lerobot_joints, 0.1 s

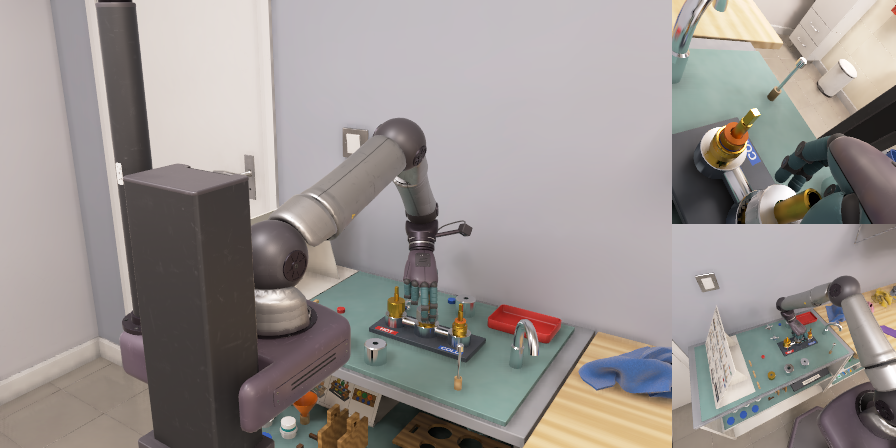R joints 7 69 22 63 147 -90 -9, 562 -20 83, 0 0 -100, -87 -50 0, 57, tips 14 11 124, 24 83 125, 6 82 125, -10 41 65, -22 40 58. Torso joints 737. Base. Camera -608 -609 724, 77 56 -32, 58 -81 -1
{"j1.pos": 6.6, "j2.pos": 68.6, "j3.pos": 22.2, "j4.pos": 62.6, "j5.pos": 146.8, "j6.pos": -89.7, "j7.pos": -9.5, "grip.pos": 59, "thumb_x.pos": 14.4, "thumb_y.pos": 10.6, "thumb_z.pos": 124.2, "index_x.pos": 24.2, "index_y.pos": 82.8, "index_z.pos": 125.2, "middle_x.pos": 6.4, "middle_y.pos": 82.4, "middle_z.pos": 125.0, "ring_x.pos": -10.0, "ring_y.pos": 41.4, "ring_z.pos": 64.5, "little_x.pos": -21.7, "little_y.pos": 39.9, "little_z.pos": 57.9, "t1.pos": 737.1, "forward.pos": 0.0, "left.pos": 0.0, "turn_left.pos": 0.0}

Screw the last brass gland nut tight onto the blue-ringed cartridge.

{"j1.pos": 6.6, "j2.pos": 68.6, "j3.pos": 22.2, "j4.pos": 62.6, "j5.pos": 146.8, "j6.pos": -89.7, "j7.pos": -9.5, "grip.pos": 59, "thumb_x.pos": 13.9, "thumb_y.pos": 10.3, "thumb_z.pos": 124.2, "index_x.pos": 24.1, "index_y.pos": 82.6, "index_z.pos": 125.2, "middle_x.pos": 6.5, "middle_y.pos": 82.4, "middle_z.pos": 125.0, "ring_x.pos": -10.0, "ring_y.pos": 40.2, "ring_z.pos": 65.2, "little_x.pos": -21.7, "little_y.pos": 39.9, "little_z.pos": 57.9, "t1.pos": 737.1, "forward.pos": 0.0, "left.pos": 0.0, "turn_left.pos": 0.0}
